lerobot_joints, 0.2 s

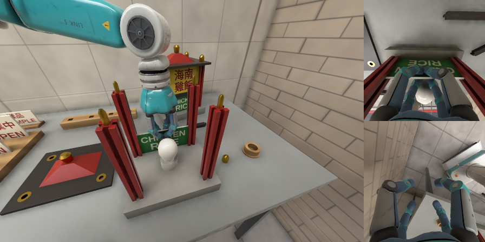R joints 81 88 -101 114 -89 60 120, 388 -418 130, 1 0 -100, -19 98 0, 55, tips 0 -34 123, 34 0 123, 0 34 123, -34 0 123. L joints 72 45 -81 111 -103 77 69, 389 136 96, -2 -3 -100, 98 -22 -1, 5, tips 0 8 123, 9 0 123, 0 -10 123, -11 0 123. Torso joints 418. Base. Head 15 35. Camera 162 23 307, 79 21 -58, 26 -97 0
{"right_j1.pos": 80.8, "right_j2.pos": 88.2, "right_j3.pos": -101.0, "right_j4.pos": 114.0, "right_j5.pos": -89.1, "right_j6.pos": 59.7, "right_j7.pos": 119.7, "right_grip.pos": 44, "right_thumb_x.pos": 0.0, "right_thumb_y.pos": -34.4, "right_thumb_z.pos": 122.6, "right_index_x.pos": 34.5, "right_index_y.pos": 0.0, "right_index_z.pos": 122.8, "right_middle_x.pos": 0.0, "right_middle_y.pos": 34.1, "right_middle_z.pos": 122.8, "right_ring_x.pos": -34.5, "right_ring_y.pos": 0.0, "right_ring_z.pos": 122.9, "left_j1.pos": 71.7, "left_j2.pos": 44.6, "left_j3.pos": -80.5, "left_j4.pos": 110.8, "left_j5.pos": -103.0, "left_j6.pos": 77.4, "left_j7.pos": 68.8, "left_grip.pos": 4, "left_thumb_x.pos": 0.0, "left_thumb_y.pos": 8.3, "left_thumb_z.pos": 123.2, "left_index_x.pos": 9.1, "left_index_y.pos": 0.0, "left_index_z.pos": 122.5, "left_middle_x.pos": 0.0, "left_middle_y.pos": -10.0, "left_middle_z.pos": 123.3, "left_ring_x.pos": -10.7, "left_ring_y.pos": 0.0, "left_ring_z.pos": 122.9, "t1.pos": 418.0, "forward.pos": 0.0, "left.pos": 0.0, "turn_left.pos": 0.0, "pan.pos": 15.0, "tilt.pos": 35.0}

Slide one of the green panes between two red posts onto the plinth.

{"right_j1.pos": 80.8, "right_j2.pos": 88.2, "right_j3.pos": -101.0, "right_j4.pos": 114.1, "right_j5.pos": -89.1, "right_j6.pos": 59.7, "right_j7.pos": 119.7, "right_grip.pos": 43, "right_thumb_x.pos": 0.0, "right_thumb_y.pos": -34.4, "right_thumb_z.pos": 122.6, "right_index_x.pos": 34.2, "right_index_y.pos": 0.0, "right_index_z.pos": 122.8, "right_middle_x.pos": 0.0, "right_middle_y.pos": 34.2, "right_middle_z.pos": 122.8, "right_ring_x.pos": -33.9, "right_ring_y.pos": 0.0, "right_ring_z.pos": 122.8, "left_j1.pos": 71.7, "left_j2.pos": 44.6, "left_j3.pos": -80.6, "left_j4.pos": 110.9, "left_j5.pos": -103.1, "left_j6.pos": 77.4, "left_j7.pos": 68.8, "left_grip.pos": 7, "left_thumb_x.pos": 0.0, "left_thumb_y.pos": 10.8, "left_thumb_z.pos": 123.6, "left_index_x.pos": 11.5, "left_index_y.pos": 0.0, "left_index_z.pos": 122.9, "left_middle_x.pos": 0.0, "left_middle_y.pos": -12.5, "left_middle_z.pos": 123.7, "left_ring_x.pos": -13.1, "left_ring_y.pos": 0.0, "left_ring_z.pos": 123.3, "t1.pos": 418.0, "forward.pos": 0.0, "left.pos": 0.0, "turn_left.pos": 0.0, "pan.pos": 14.9, "tilt.pos": 35.0}
